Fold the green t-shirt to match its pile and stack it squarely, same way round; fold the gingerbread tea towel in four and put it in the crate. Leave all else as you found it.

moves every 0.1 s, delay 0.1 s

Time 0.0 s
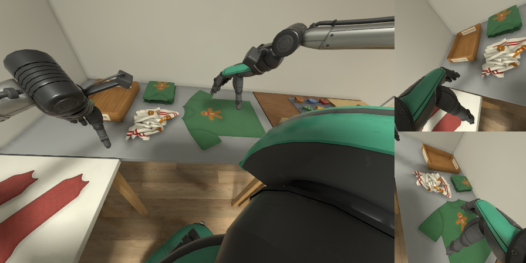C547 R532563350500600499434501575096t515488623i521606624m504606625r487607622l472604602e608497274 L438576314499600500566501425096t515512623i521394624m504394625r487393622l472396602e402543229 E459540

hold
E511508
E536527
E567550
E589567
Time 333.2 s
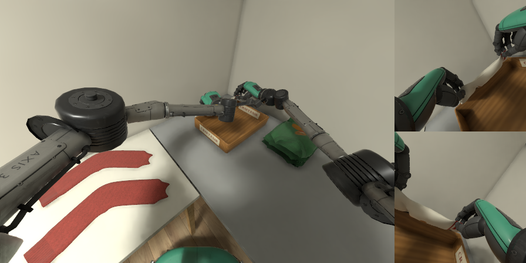C545 R553591406463577552462437567000t517544622i522559626m504556625r488552622l473554610e590567283 L518591381492586550525550417000t518454621i522440626m504444625r488447621l472446610e456541296 E500536

R509507491496497498500 L510507489498499499500e506513499
R510509489495496497500 L512509486497498500500e508517497
R511510488495496497500 L514510485497497499500e511518496
R512510487495496497500 L514510485497497499500e512518495
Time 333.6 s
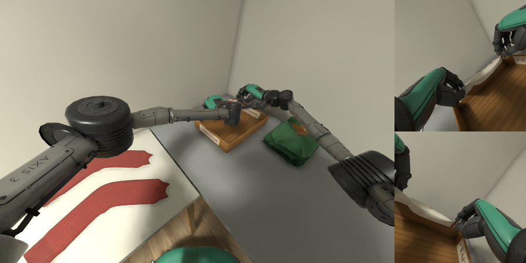C545 R557594402464581546457442569000t517544622i522558626m504556625r488552622l473554610e593567281 L522594377492588546528546416000t518454621i522440626m504444625r488447621l472446610e459547295 E500536

R512510486495496497500 L515511484497498499500e512518494
R512509487495496497500l500499500 L513510485497498499500e511517494
R510508488495496497500 L512508486497498499500e510515494
R509507490496496497500 L510507487497498499500e508511495
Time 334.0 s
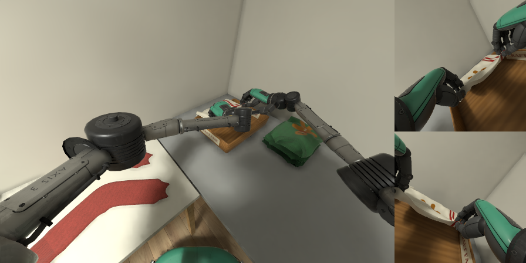C545 R562599397465585538451448570000t517544622i522558626m504556625r488552622l472553610e596566279 L528599370492590542532542415000t518454621i522440626m504444625r488447621l472446610e463554293 E500536

R508505491496496497500 L509506488497499499500
R508505490496497497500 L508506489496499499500
R508505489496497497500 L509505489496499498500
R507506490496497497500 L509505489497499499500
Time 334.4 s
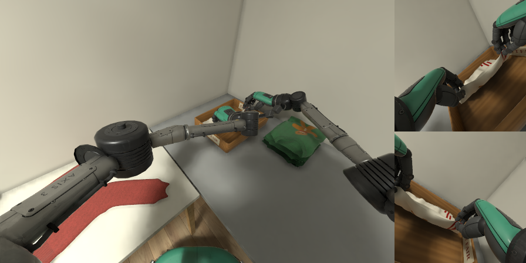C545 R566601392467589532445455570000t517544622i522558626m504556625r488552622l472553610e599565278 L532601365493593537534537414000t518454621i522440626m504444625r488447621l472446610e466556291 E500536

R507505491496497497500 L508506490497499499500
R506504492496497497500 L507505491497499499500
R506503493497498498500 L505503492497499499500
R504502495498498499500 L504502494498499499500
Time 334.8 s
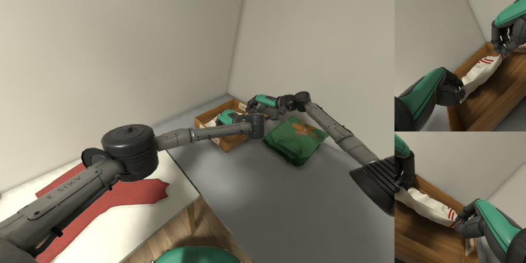C545 R569604388470592525440461570000t517544622i522558626m504556625r488552622l472553610e600564278 L535604361494594533536533413000t518454621i522440626m504444625r488447621l472446610e469557290 E500536

R502501496499499499500 L503501497
hold
L500500499
hold
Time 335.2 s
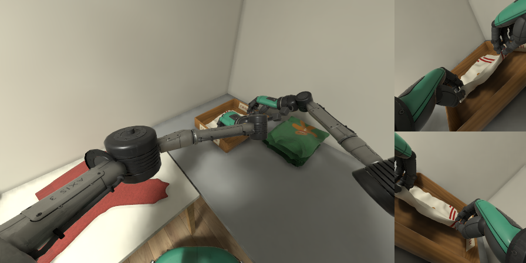C545 R570604387471593524439463570000t517544622i522558626m504556625r488552622l472553610e600564277 L536604360494595531537531413000t518454621i522440626m504444625r488447621l472446610e470557290 E500536

hold
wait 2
R501500499498499499500 L501500500498500499500
R501502499496499497500 L501501499496500498500
R501503499494499495500 L502503498494499498500
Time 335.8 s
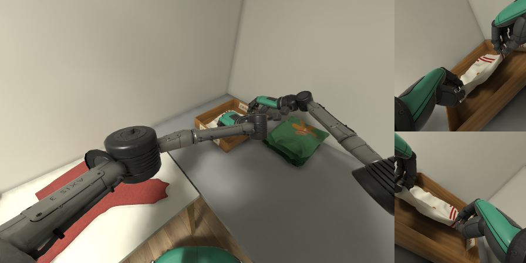C545 R570605387472594521438465571000t517544622i522558626m504556625r488552622l472553610e600563278 L537605360496596529538528412000t518454621i522440626m504444625r488447621l472446610e470557290 E500536

R501504498493499494500 L502504497493499497500
R502502498494499494500 L503503498494499497500
R501502498495499496500 L501503499496499498500
R501501499497500498500 L501501499
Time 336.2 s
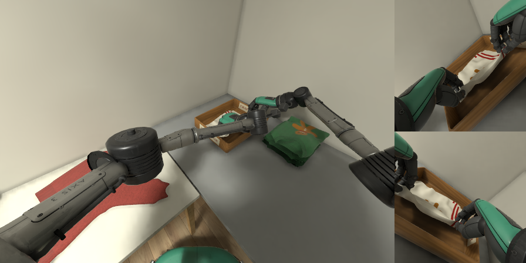C545 R571606386479597513435476572000t517544622i522558626m504556625r488552622l472553610e598560281 L538606359499598521540520410000t518454622i522440626m504444625r488447621l472446610e471557289 E500536

R500501500499500499500 L501500499499500500500
R500499500
hold
hold
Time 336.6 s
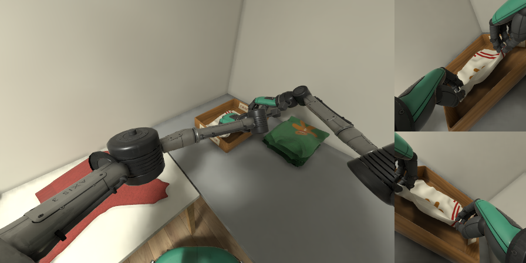C545 R571606386480597512435478572000t517544622i522558626m504556625r488552622l472553610e598560281 L538607359499598520540519410000t518454622i522440626m504444625r488447621l472446610e471557289 E500536

hold
R499500500
hold
R499500500
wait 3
Rt501514494i499487495m500496498l500501500 Lt500488495i498513496l500499500
R499499500t499505498i499492497m500499499r500503500l500504500 L499499500t499497499i499508497m500501499r500497500l500497500
Rt498494501i499498499m500502500r500507500l499507500 Lt498508502i499503499m500498500r500494500l500494500
Rt498491502i499501499m500503500r500507500l500507500 Lt498511502i500501499m500497500r500494500l500494500
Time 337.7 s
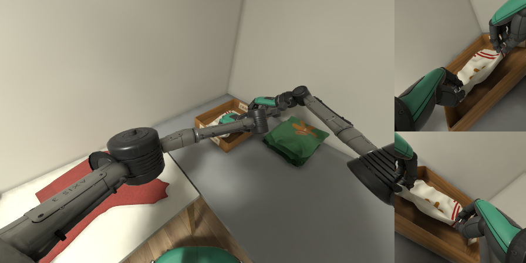C545 R571606386480597512435478572000t517544622i521558626m504556625r488553622l472555609e597560282 L538606359499598520540519410000t517455622i521440626m504444625r488446621l472444610e471557289 E500536

Rt499490503m500503501 Lt497511503m500497501
Rt500494502 Lt499506501
R500499500t500494500i500505500m500505500r500505500l500505500 Lt499506500i500495500m500495500r500495500l501494500
R499499501 L499499501t500504500
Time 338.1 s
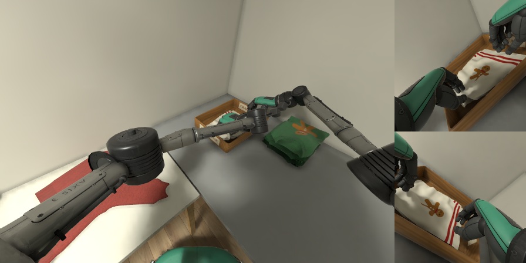C545 R571606386480597512435478572011t515534625i521559625m504560626r488559622l472561610e597560282 L538606359499598520540519410010t515466625i521441625m504441626r488441621l472439610e471557289 E500536

R499498501m500504500r500504500l500504500 L499498501t500504500i500496501m500496500r500495500
R499498501t500494500i500506500m500506500r500506500l500506500 L499498501t500506500i500494500m500494500r500494500l500494500
R500496500 L499496500i500495500
R501492498501501500500t500495500i500505500m500505500r500505500l500505500 L500492499500501500500t500505500i500495500m500495500r500495500l500495500
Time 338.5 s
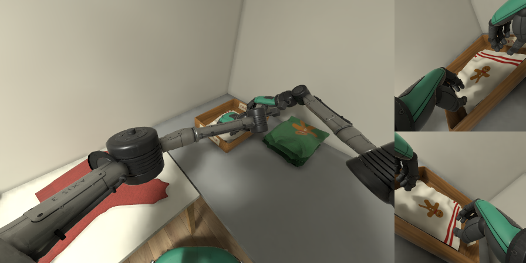C545 R571606386480597512435478572023t515528624i521566625m504566625r488566622l472568610e597560282 L537606359499598520540519410023t515473624i521434625m504434625r488433621l473431610e471557289 E500536

R502487496501501501500t500496500i500504500m500504500r500504500l500504500e512495493 L500487498501503500500
R502482494501501502500t500496500r500503500e514494491 L500482496501504500500t500503500i500497500m500497500r500497500l500497500e491489506
R503478494502501502500t500496500i500503500m500503500r500504500l500504500 L499479496501504500500t500504500i500496500m500496500r500497500l500497500e491486507
R503478494502502501500 L500478496501504501500e492487506
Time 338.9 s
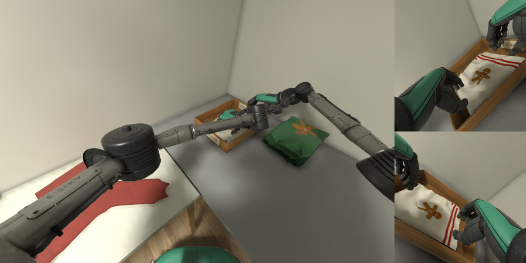C545 R571600385479597514436475573033t515523624i521571625m504571625r488571622l472573610e602558279 L538600358500598521536520409032t515477624i521430625m504429625r488429621l473427610e467553292 E500536

R503482494502502501500t500497500i500503500m500503500r500503500l500503500 L500481496500503501500t500503500i500497500m500497500r500497500l500497500e493490504
R502486495 L500486497500503500500e495491504
R501490498 L500490499e496492502
R500496499500500501500
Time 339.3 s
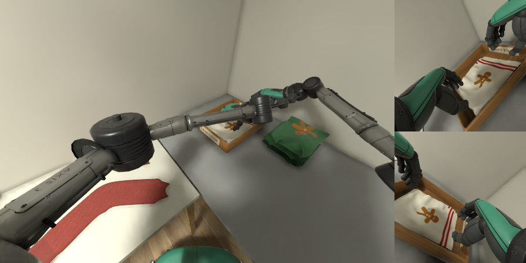C545 R572593383478596517438473574039t515520624i521574625m504574625r488575622l472577610e606557276 L537593357500598522532521408039t514480624i521426625m504426625r488426621l473423610e465550293 E500536

hold
hold
hold
R499496499t501498500i500501500m500501500r500501500l500502500 L499496499t501502500i500499500m500499500r500498500l500499500
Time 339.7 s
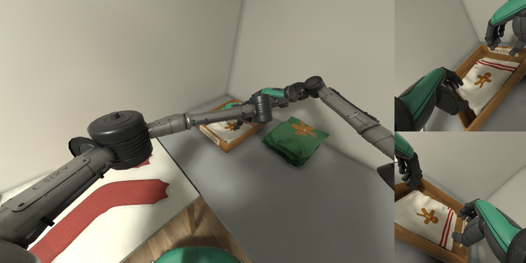C545 R572593383477596517438472574040t514520624i521574625m504574625r487575622l472577610e606557276 L538593357500598522532521408039t514480624i521426625m504426625r488425621l473423610e465550293 E500536

R498491497499501499500t501497500i500503500m500503500r500503500l500503500 L498492498499501500500t501503500i500498500m500498500l500498500
R498485494498503498500 L496485497498501500500i500498500m500498500r500498500l500498500e493489504
R497481492497504498500t500497500i500503500m500503500r500503500l500502500 L494480495497502500500t500502500i500498500m500498500r500498500l500498500e491482506
R497476491497505497500 L493476495496502500500t500502500i500498500m500498500r500498500l500498500e489481505
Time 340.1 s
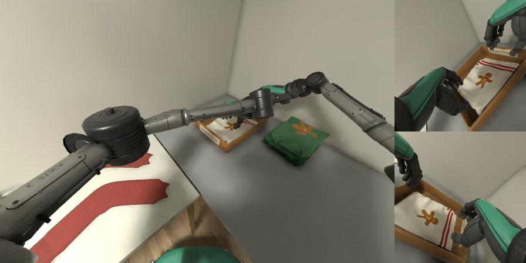C545 R572588381480597515440476577046t515517624i521577625m504577625r487578622l472580610e609554274 L536587356500598520531518407044t515483624i521424625m504424625r488423621l473421610e462545294 E500536

R495472491497505497500t500498500i500502500m500502500r500502500l500502500 L493474494496502499500t500502500i500498500m500498500r500498500l500498500e489480504
R495472490497505497500 L492473494496502499500t500502500i500498500m500498500r500498500l500498499e488477504
R495473489496505497500t500498500i500502500m500502500r500502500l500503500 L493472494496502500500t500502500i500498500m500498500r500498500l500498499e490475503
R496475490496504497500t500498500 L493475494496502500500t500502500i500498500m500498500r500498500l500498500e491475502
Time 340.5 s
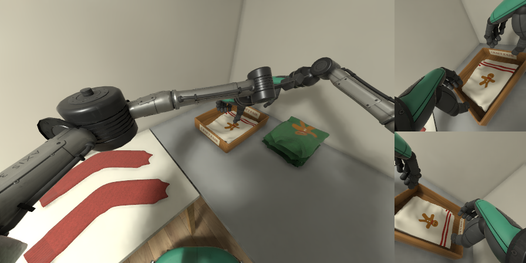C545 R570576377485598512446482582050t515515624i521579625m504580625r487580622l472582610e612549273 L533576353502599514528513405049t515485624i521421625m504421625r487421621l473419609e458536296 E500536

R497477492497504498500t500497500i500503500m500502500r500502500l501502500 L495478495496502500500t500502500i500498500m500498500r500498500l500498500e492477500
R497483494498503499500r500502500 L495484497497502500500t500503500i500497500m500498500r500498500l500498500e494484500
R498490496499502499500 L497489498t500502500
R499495498499501499500 L499494499m500499500
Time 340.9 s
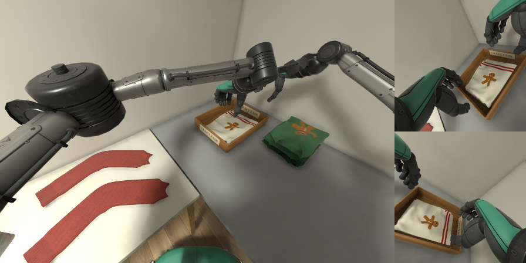C545 R569569374488599510449486585055t515512624i521582625m504581625r487582622l473584610e613546273 L531569352503599510526509404054t515488624i521418625m504419625r487418621l472416609e455529296 E500536

hold
L500500499
hold
hold
R500499497t500499500m500501500r500501500l500501500 L498500499t500501500m500499500r500499500l500499500
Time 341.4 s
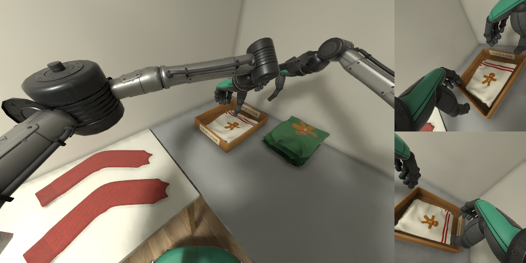C545 R569569374489599509449486585055t515512624i521582625m504581625r487582622l473584610e613545273 L531569351502599510526509404055t515488624i521418625m504418625r487418621l472416609e455529296 E500536

R501499493500501500500t500498500i500501500m500502500r500502500l500502500 L495499497500501500500t500502500i500499500m500498500r500498500l500498500
R503498486500504500500 L491498494500503500500
R505497480500505499500i500502500m500502500 L488498492500504500500t500502500i500498500m500498500r500498500l500499500
R506496473500506499500t500499500 L485497489499504500500m500499500l500499500
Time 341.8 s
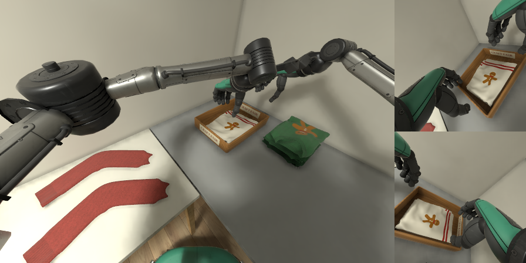C545 R570568370489599510452486587058t515510624i521583625m504583625r487584622l473586610e617545268 L529568350503599510523509403057t515490624i521417625m504417625r487416621l472414609e450529296 E500536

R508496469500508499500t500498500i500502500m500502500r500501500l500501500 L482497487499505501500m500499500r500498500l500499500
R508495465500509500500t500499500m500501500 L479497485500506501500t500501500m500499500
R509494462500509499500t500498500m500501500r500502500l500502500 L477497484500507501500t500502500i500498500m500498500l500499500
R509495460500510499500t500499500m500501500 L475496483500507501500m500499500e468497496
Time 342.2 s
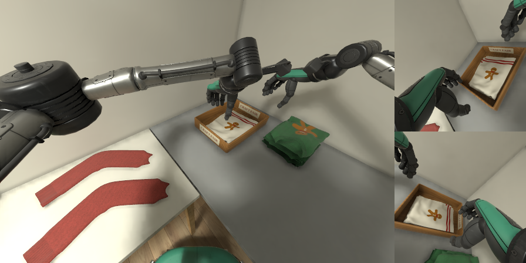C545 R574567357491599512463486592061t515509624i521585625m504585625r487585622l473587610e625542254 L521567344503599510516509402060t515491624i521416625m504415625r487415621l472413609e438530296 E500536

R510495458500510499500t500498500i500502500r500502500 L475496482499507501500m500499500r500499500l501500500e467496494
R510495457499510499500t500499500m500501500 L475496482499507502500m500499500l501499500
R510494457499511499500t500498500m500502500l500501500 L475496482499507502500t500501500i499499500m500498500r500498500l500498500
R510495459499511499500t500499500r500501500 L475497483500507501500
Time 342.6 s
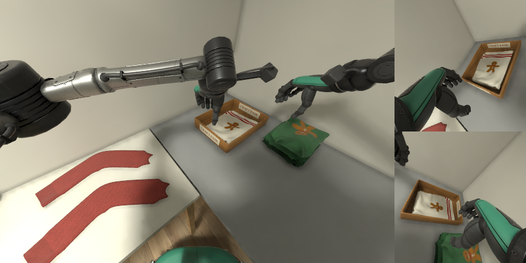C545 R578565340495599513476486596064t515508624i521586625m504586625r487587622l473588609e630535236 L511566337502600509505509401063t515492624i521414625m504414625r487414621l473411609e425529293 E500536

R509495461499510499500t500498500i500501500r500502500l500502499 L476496484500507501500t500502500i500498500r500498500
R508495464499509499500t500499500m500501500 L478497485499506501500m500499500
R508495468500508499500t500498500i500502500m500501500 L480497487499506501500t500502500i500498500m500499500l500499500
R508496473500507500500t500499500m500501500e496491469 L483498489500505501500m500499500r500499500
